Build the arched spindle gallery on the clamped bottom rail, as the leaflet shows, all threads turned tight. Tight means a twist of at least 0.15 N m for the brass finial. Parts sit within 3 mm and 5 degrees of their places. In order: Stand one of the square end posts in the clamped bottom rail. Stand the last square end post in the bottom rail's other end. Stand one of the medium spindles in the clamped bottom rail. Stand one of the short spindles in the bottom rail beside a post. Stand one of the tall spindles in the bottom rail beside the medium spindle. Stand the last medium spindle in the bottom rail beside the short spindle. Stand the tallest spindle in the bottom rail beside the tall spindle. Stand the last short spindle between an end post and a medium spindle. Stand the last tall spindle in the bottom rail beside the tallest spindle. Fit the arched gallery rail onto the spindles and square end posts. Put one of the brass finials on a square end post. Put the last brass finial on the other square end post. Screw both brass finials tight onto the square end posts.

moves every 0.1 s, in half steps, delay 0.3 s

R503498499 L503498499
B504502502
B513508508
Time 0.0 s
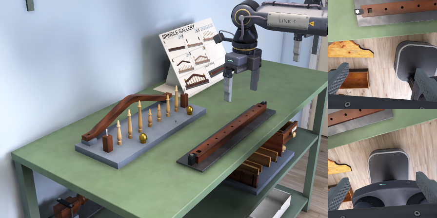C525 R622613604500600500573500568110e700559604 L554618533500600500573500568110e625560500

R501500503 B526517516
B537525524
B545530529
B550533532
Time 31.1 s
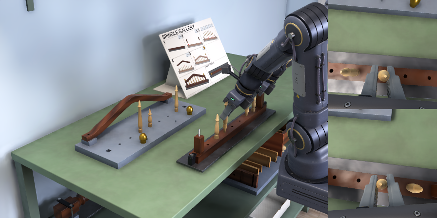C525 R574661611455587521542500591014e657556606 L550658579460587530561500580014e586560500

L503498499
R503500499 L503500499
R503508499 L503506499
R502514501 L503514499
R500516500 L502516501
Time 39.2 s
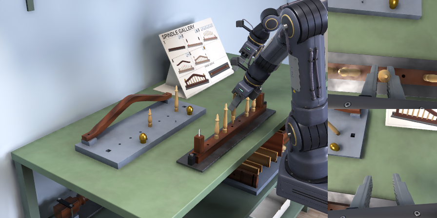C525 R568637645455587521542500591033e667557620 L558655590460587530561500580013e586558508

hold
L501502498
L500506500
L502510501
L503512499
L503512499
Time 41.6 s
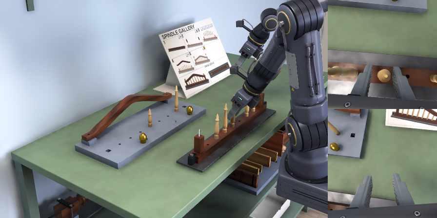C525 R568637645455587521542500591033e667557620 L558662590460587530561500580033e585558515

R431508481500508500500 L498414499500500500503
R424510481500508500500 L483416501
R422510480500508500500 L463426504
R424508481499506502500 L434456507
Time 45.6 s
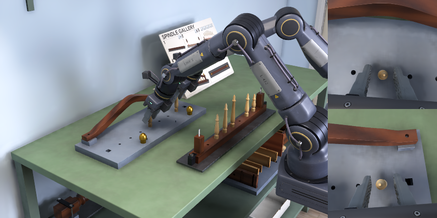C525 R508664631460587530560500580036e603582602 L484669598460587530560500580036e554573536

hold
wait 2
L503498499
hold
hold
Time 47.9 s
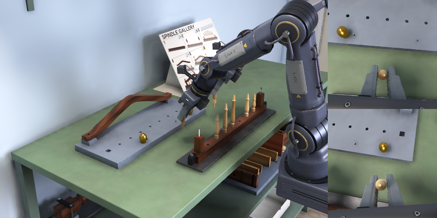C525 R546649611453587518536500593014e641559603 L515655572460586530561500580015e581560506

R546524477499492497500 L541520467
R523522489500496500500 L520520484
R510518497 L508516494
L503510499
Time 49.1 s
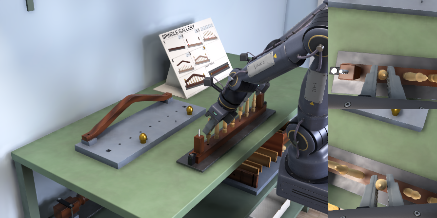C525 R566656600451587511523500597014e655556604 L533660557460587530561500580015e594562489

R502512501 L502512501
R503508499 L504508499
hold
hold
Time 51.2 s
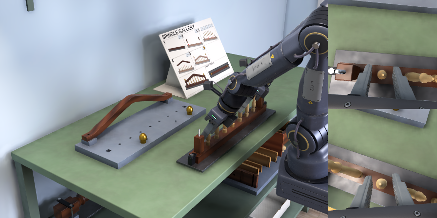C525 R566659600451587512523500597033e653556602 L533661557460587530561500580034e593562490

R509446524494506487500 L452476541486528516500
R512456532493508483500 L450490542485530518500
R517472537490510480500 L450498540485530518500
R517484537490510480500 L450500540484530516500
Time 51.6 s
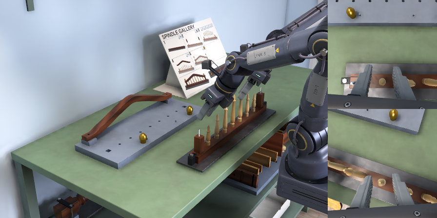C525 R567646601453588511524501597033e660556609 L529647560458586530567507574034e595563486

R518490540491510478500 L450500540483532518500
R518492540491510478500 L450500542485532518500
R519492538489512477500 L450500540485530518500
R517492537489512477500 L450498540486530516500
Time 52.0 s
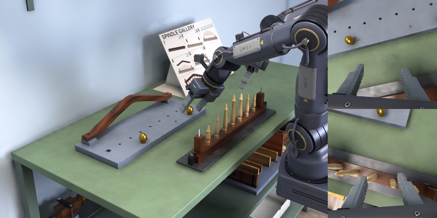C525 R569640608466594508530503595050e662556613 L518646569455584530580523556061e587560497

R517492537491512478500 L452498541485530518500
R519492538491510478500e473502497 L450498540485530518500
R521492539491510478500 L450500540485530518500
R519492538491510478500 L450500540486530516500
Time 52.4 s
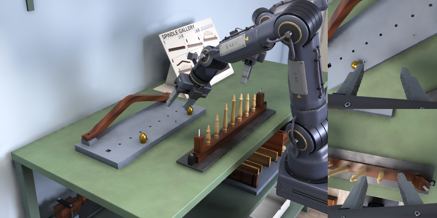C525 R572638616482598502538505592050e658556614 L507646577452582531586538534061e580560507

R517492537491512478500 L452500543485530518500
R517490537491512478500 L452498541483530518500
R519490538491510478500 L452498541483530518500
R519490538490510480500 L450498540486530516500
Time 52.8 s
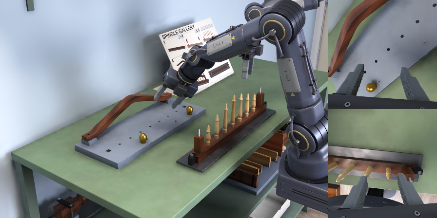C525 R576637624498600496546505589050e652557615 L497646586449579533586551510061e573561516

R517490537490512480500 L450500542486530516500
R518490536490510480500 L450500542485530518500
R516492529491508482500 L455500540485530518500
R513494523494506485500 L458498536486528516500
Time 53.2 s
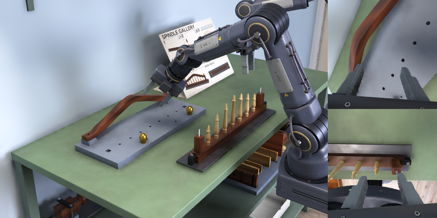C525 R579635632512599489553503585050e645559617 L487646595447577536579560486061e565565523

R509494516495506490500 L464498530489522513500
R507496511496504492500 L474498521492516510500
R504498508 L485498512496510507500
R505498504499500496500 L493498508497506503500
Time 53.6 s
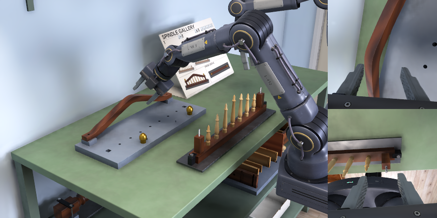C525 R582633638524595482558501581050e639561619 L476647603446575539566566464061e557570528

R504498501 L499498504499504502500
hold
L503498499
hold
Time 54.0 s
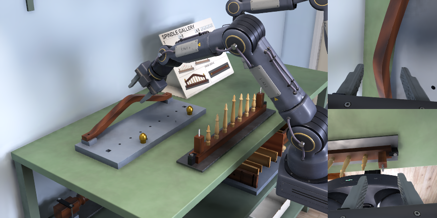C525 R582633640527594479560500580050e637562620 L472647606446574540559567456061e553573529

hold
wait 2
L488520511
L473540523
L469546523
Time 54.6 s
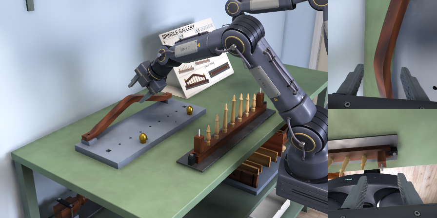C525 R582633640528594479560500580050e636563620 L472647607446574541558568455061e553573529

L477530518
L489512507
L499502502
hold
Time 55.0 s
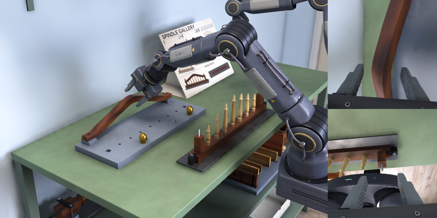C525 R582633640528594479560500580050e636563620 L468653610446574541559567455061e548578534

L502498501500500500460
L502498501500500500460
L503498499500500500460
L503498499
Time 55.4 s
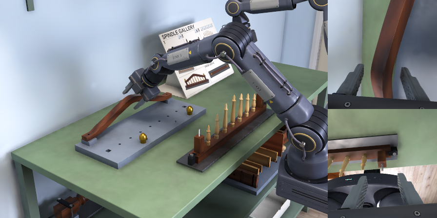C525 R582633640528594479560500580050e636562620 L466655611446574541559568455061e547579535

L501498498500500500460
L503498499500500500465
hold
hold
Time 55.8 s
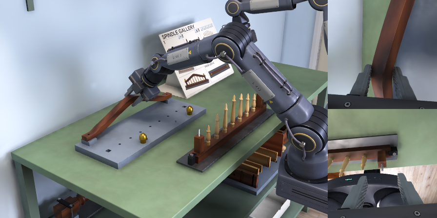C525 R582633640528594479560500580050e636562620 L466655611446574541559568455035e547579535

L502498501
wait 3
L507470498
L518442496
L549432491
L581448485
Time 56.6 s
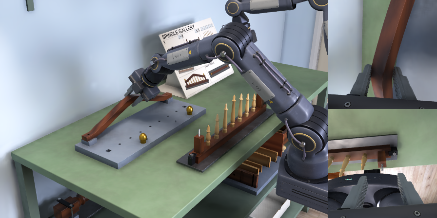C525 R582633640528594479560500580050e636562620 L466655611446574541559567455035e547579535

L601464482
L608474480
L612482481497500501500
L615484480
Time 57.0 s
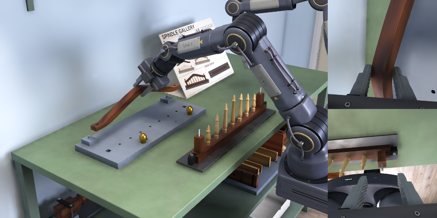C525 R582633640528594479560500580050e636562620 L477644609446574541559568455035e554572530

L613484479
L615484478
L615484480
L615484480
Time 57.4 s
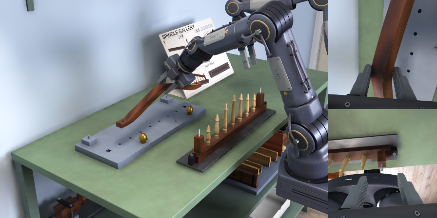C525 R582633640528594479560500580050e636563620 L499640605445573540558568455035e569563524

L615482480
L613482479
L610484480
L604486480497500501500
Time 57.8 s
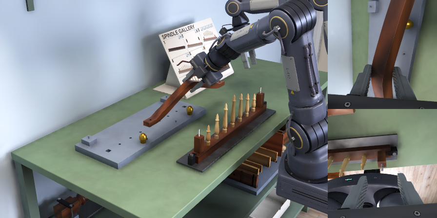C525 R582633640528594479560500580050e636563620 L522637601445573540558568455035e580559514

L585488485
L563490490
L540494495
L525496496
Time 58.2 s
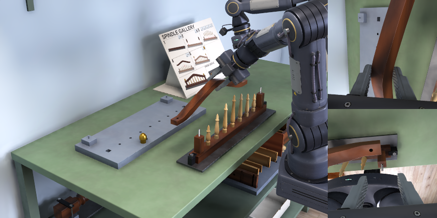C525 R582633640528594479560500580050e636563620 L544634597445573539558568454035e585559503

L513496498
hold
hold
hold
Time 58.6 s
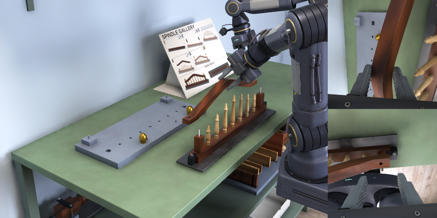C525 R582633640528594479560500580050e636563620 L551633595445574539558568454035e586559501

hold
hold
L501498498
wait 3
L515500488
L528500480
L534498476
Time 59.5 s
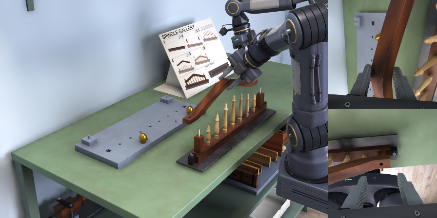C525 R582633640528594479560500580050e636563620 L551633595445574539558568454035e586559500

L533498477
L523500482
L517504489
L508506494
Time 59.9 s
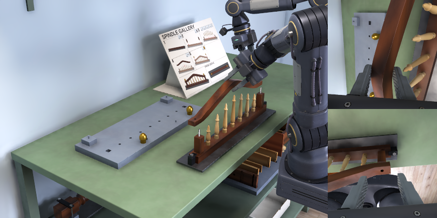C525 R582633640528594479560500580050e636563620 L556633592445573539558568454035e587560497

L505506497
L503506499
L503504499
L503506499
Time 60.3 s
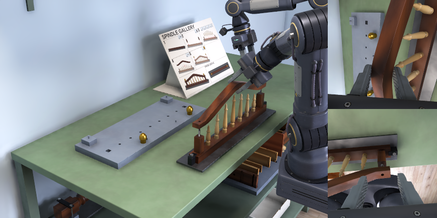C525 R582633640528594479560500580050e636563620 L558635590445574539558568454035e587561495

L503506499
L503508499
L503506499
L503508499
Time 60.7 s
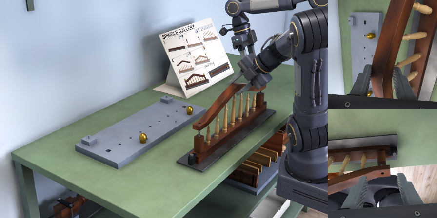C525 R582633640528594479560500580050e636563620 L558636590445574539558568454035e587561495

L501508498
L501506498
L502502501
hold
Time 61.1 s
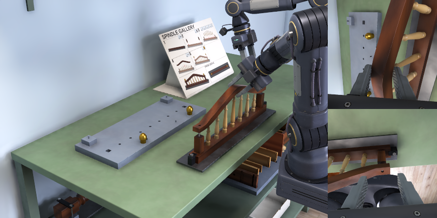C525 R582633640528594479560500580050e636563620 L558638590445574539558568454035e587560496

hold
L503502499503500499500
L501508496
L501512496503500499500
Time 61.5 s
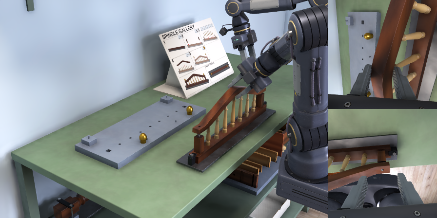C525 R582633640528594479560500580050e636563620 L558639590445574539558567454035e587560497

L501512496503500499500
L501510498
L501510498500500500516
hold
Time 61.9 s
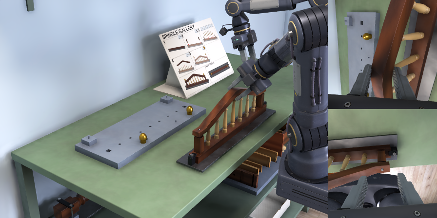C525 R582633640528594479560500580050e636563620 L558641590446574540558568455035e587560497

hold
hold
hold
hold
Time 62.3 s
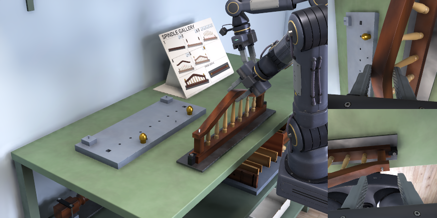C525 R582633640528594479560500580050e636563620 L558642589446574541559568456036e587560498

R501500498 L505496497
R494502498501496504500 L519476487
R487506496501492511500 L534454474
R479510493501486515500 L546438465502498501500
R471514492502484518500 L546434463503496499500
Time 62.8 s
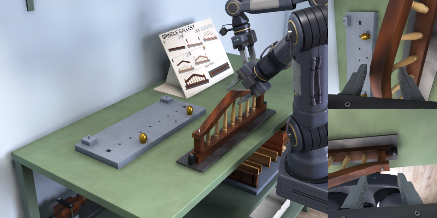C525 R582633640528594479560500580050e636563620 L558643589446574541559568455051e587560498

R467518493502482518500 L529442465507486498500
R469516492502482518500 L504460470511476498500
R469516492502480520500 L482480479516468497500
R469514492502480520500 L468498489518466498500
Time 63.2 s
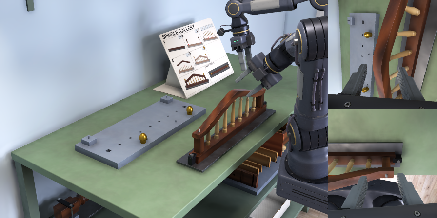C525 R578635639521596482553504585050e637562620 L566631583445573541559568457051e589564486

R469516492500480519500 L458510494518466498500
R469516492500482519500 L457512496518466498500
R469514492502482520500 L457512496518466498500
R468514494502482518500 L457512496518466498500
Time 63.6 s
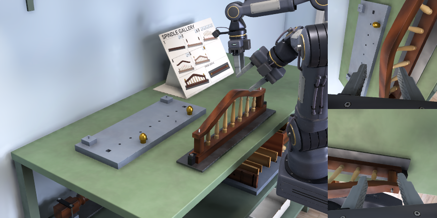C525 R571638638510598486540509591050e637562620 L563627579439570537567570477051e589566482

R469516492502480518500 L455512495518466496500
R469516492502482520500 L457512496518466496500
R469514492502482520500 L458512494518464498500
R469512492502482520500 L458512494518466498500
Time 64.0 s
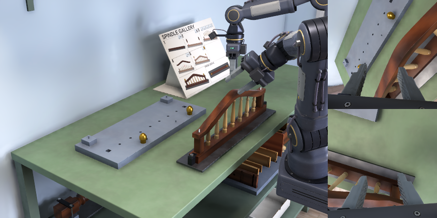C525 R564642636499599487526513596050e636563621 L554629578433568530571570502051e589563487

R467514491502480520500 L458514494518466498500
R470514490502480520500 L458514494518466498500
R470514490501482517500 L460512495518466498500
R468514489501482517500 L458512494518466498500
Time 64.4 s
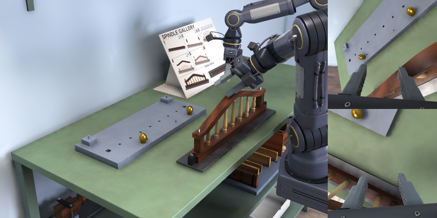C525 R557645635488598487511514598050e636563622 L545632577428566521569566529051e588561494

R467512491502482520500 L458512494518466498500
R470514490502480520500 L458514494518466498500
R470512490502480520500 L460514495518464498500
R470514490502482520500 L460514495518464496500
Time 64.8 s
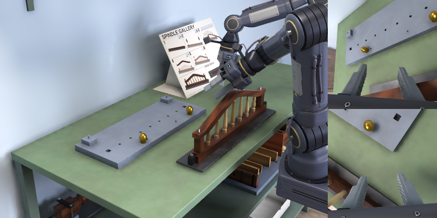C525 R550648633478596486496514599050e635564623 L536635576426566512561559552051e586559501

R470514490502482520500 L460512495518466496500
R470512490501482517500 L460512495518468498500
R468512489501480517500 L460514495518466498500
R470512490502482520500 L460514495518466498500
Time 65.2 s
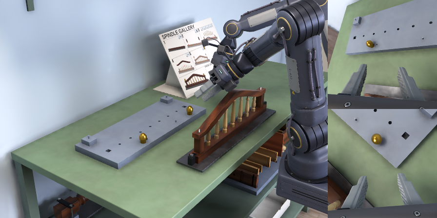C525 R544652631467593483481511598050e634565626 L527638575426567501546550573051e583559508

R472512490502482520500 L462514493518466498500e488502536
R472510488501482517500 L462512493518466498500
R475510492501484515500 L461514495518466498500
R481508494500490513500e490510509 L460514495518466498500
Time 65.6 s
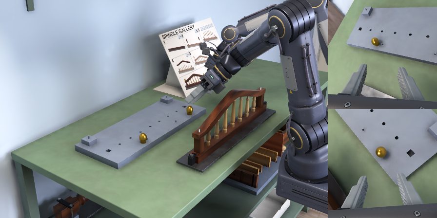C525 R537655629458588479467507594050e631568630 L518642574428569492528539588051e579559515

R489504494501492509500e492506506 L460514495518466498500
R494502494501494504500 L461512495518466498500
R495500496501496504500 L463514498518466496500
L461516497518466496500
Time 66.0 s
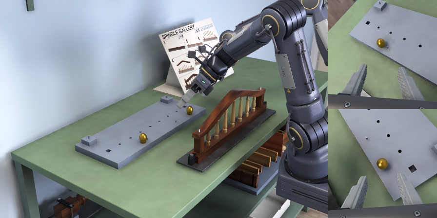C525 R532657627451583474456502590050e629571634 L509645573433572484506527596051e576560522

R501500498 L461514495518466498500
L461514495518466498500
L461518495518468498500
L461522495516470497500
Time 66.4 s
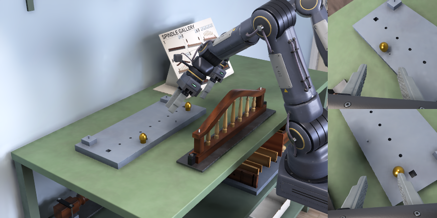C525 R530657627449582473453500589050e628571635 L501648573439576478483515597051e571562528

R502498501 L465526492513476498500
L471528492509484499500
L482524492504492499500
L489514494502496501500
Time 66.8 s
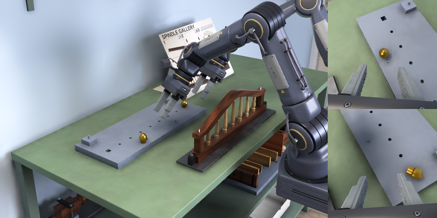C525 R530658626449582473454500589050e628571635 L492652572447581473460504592051e566566534

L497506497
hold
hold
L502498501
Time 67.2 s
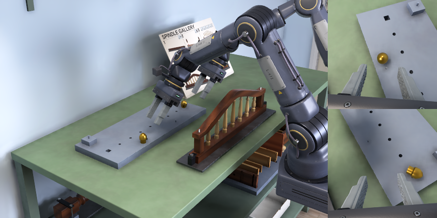C525 R530657627449582473454500589050e628571635 L488657571450582473453500588051e562568536

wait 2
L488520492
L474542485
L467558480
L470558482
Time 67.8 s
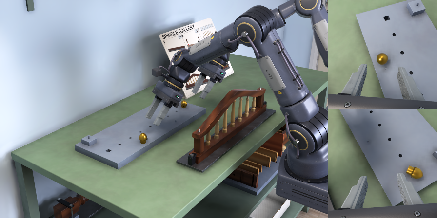C525 R530657627449582473454500589050e628571635 L487658571449582473453500588051e562568537

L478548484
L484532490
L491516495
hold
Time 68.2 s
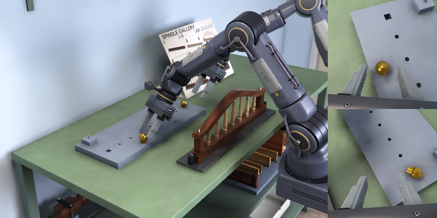C525 R530658627449582473454500589050e628571635 L481669567450582473453500588051e557573540

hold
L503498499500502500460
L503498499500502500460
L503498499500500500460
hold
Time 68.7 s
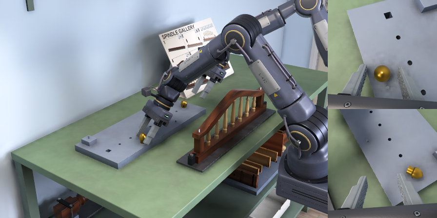C525 R530657627449582473454500589050e628571635 L479673566450582473453500588051e554575542

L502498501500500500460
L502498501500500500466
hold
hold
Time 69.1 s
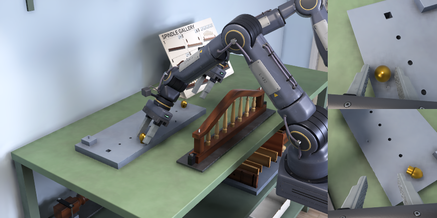C525 R530657627449582473454500589050e628571635 L479673566450582473453500588034e554575541

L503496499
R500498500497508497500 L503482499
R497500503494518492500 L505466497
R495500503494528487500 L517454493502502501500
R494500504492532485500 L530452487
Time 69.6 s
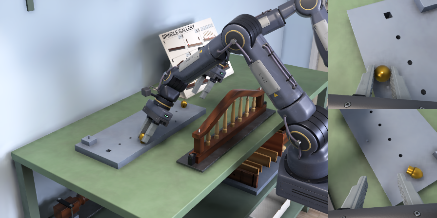C525 R530657627449582473454500589050e628571635 L479673566450582473453500588025e554575541

R494500504492534485500 L540454482499504502500
R494502506492534485500 L546460477497504501500
R494502504492534485500 L553464476500506500500
R494500504491534484500 L558466473500506500500
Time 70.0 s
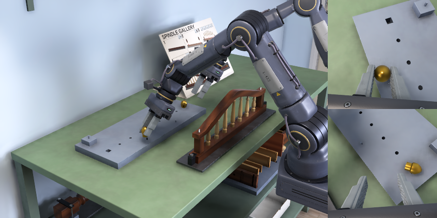C525 R529658627452585478470508595050e626571630 L482665565449582474454499589025e558570536

R494500504491534484500 L558468473500506500500
R494502504492534485500 L558470473498506499500
R494502504492534485500 L560470474501506498500
R496500505492534485500 L560470474500506500500
